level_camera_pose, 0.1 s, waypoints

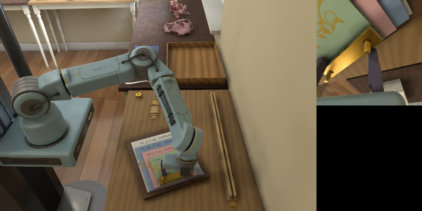R 68 768 506, 1 100 -1, 98 -1 -18, 72. Base. Camera 819, -2 65 76, 100 4 0
R517692377501600499598499482072 B500500500

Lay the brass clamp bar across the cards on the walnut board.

R521692380501600500600499500072 B500499500
